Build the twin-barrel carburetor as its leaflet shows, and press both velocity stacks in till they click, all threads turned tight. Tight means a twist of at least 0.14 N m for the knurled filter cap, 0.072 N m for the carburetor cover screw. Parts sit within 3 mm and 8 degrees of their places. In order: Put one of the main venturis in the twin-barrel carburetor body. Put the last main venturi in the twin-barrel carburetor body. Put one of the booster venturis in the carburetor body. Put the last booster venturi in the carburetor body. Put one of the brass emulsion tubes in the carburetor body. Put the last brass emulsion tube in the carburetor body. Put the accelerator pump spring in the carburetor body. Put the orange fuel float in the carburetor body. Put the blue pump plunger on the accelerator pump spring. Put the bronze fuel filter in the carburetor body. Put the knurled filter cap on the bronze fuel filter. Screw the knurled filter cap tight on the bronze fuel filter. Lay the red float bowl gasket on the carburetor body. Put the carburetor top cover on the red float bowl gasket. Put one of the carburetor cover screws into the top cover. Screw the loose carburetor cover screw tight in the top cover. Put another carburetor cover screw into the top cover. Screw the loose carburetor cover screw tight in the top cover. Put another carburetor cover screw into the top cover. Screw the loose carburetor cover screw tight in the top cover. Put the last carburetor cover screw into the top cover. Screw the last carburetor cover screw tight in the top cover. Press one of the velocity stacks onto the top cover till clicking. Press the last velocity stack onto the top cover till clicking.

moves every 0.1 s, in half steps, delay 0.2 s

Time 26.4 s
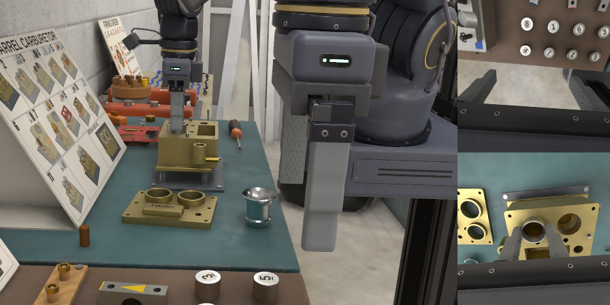C517 R478561480500600500498500600036e511442517 L516538333500600500497500600110e548436391

hold
R503506501
R503512501
R501510502
hold
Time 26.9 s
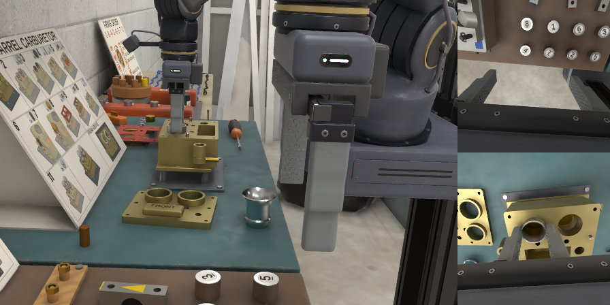C517 R478563480500600500498500600036e511443516 L516538333500600500497500600110e548436391

hold
R501498502500500500510
R501498502500500500507
hold
hold
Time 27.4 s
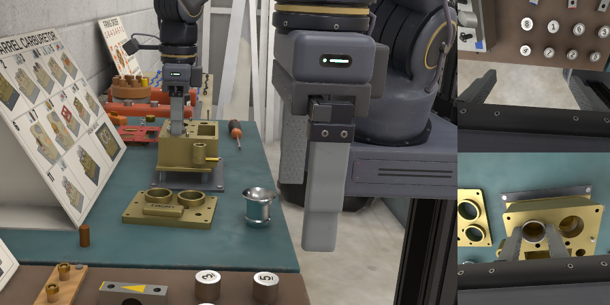C517 R478563480501600500498500600036e510443516 L516538333500600500497500600110e548436391

R503496503
R503478507
R505462517
R508466544
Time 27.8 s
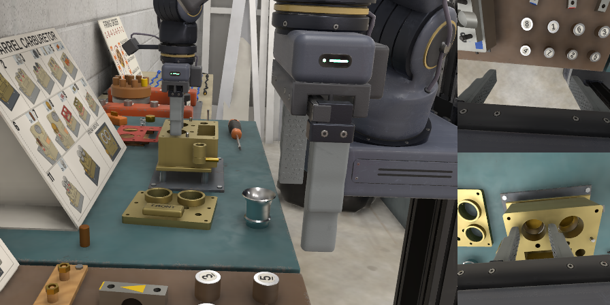C517 R478563480501600500498500600043e511442517 L516538333500600500497500600110e548436391

R509480574
R510494598
R511504606
R513510605
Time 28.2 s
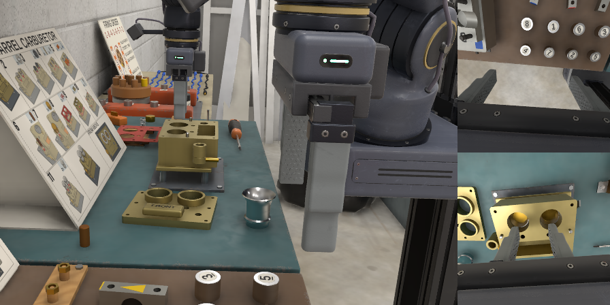C517 R480557492500600500498500600043e516437528 L516538333500600500497500600110e548436391

R513512605
R514516607
R514518607
R512520603
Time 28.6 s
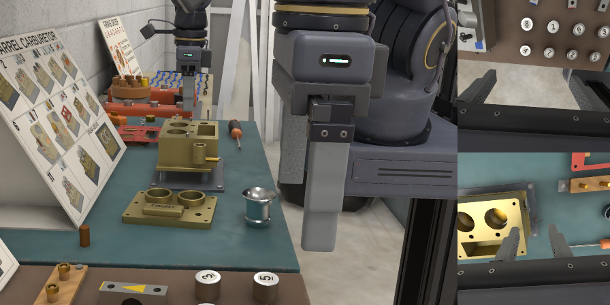C517 R482559515500600500498500600043e519436541 L516538333500600500497500600110e548436391

R512524603
R512526597
R512528590
R510528576
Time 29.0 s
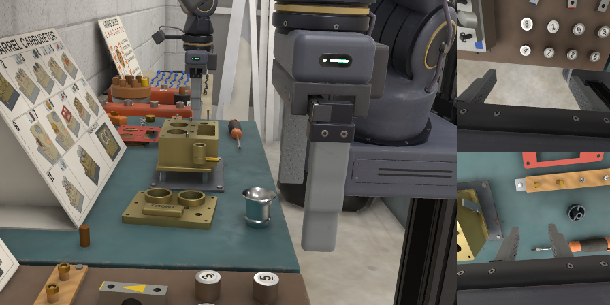C517 R484564538501600500498500600043e520437552 L516538334500600500497500600110e548436391

R507528564
R505530548
R505530533
R504518516
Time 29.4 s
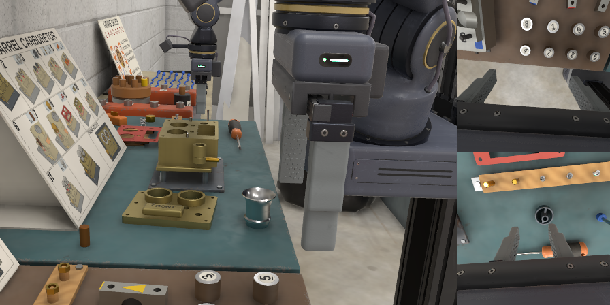C517 R486571553500600500498500600043e517441559 L516538334500600500497500600110e548436391

R502504506
hold
hold
R499518498500500500483
R498538496
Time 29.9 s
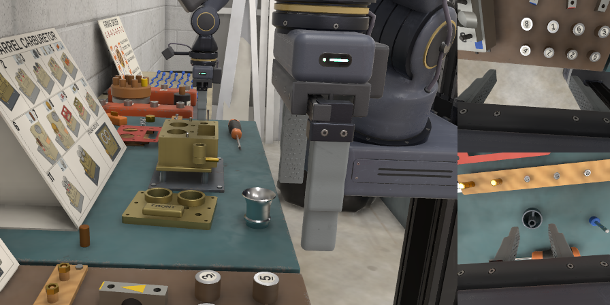C517 R486574556500600500498500600043e516443560 L516538334500600500497500600110e548436391

R499540498
R501528502
R501514502499500503500
hold
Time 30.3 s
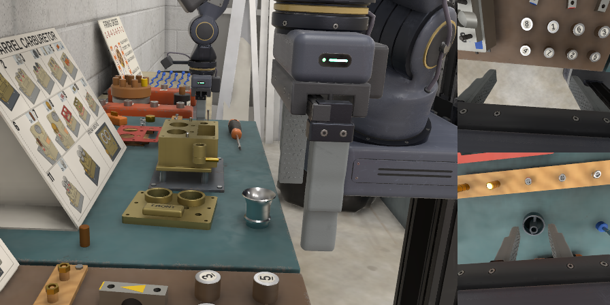C517 R486581556501600500498500600028e508448559 L516538334500600500497500600110e548436391

hold
hold
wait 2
R503500501500500500474
hold
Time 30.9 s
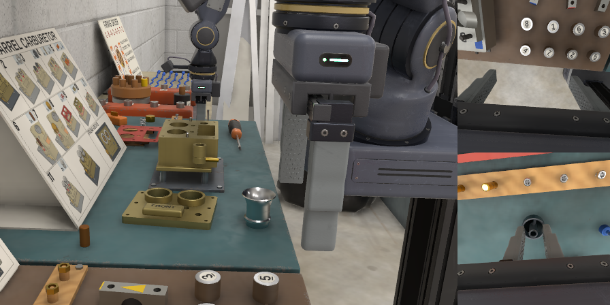C517 R486582556500600500498500600026e508448560 L516538334500600500497500600110e548436391

hold
hold
hold
hold
R501492497500504500500
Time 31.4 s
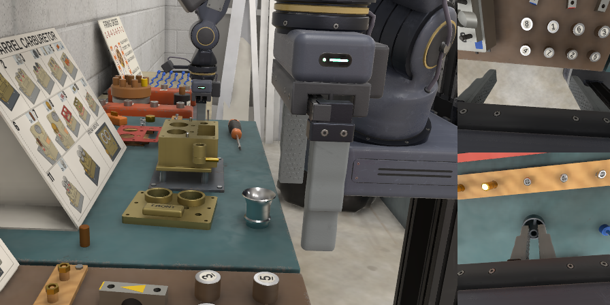C517 R486582556500600500498500600012e508448560 L516538334500600500497500600110e548436391

R499482492500512500500
R499472483500522500500
R499470472500530500500
R497468462500534500500
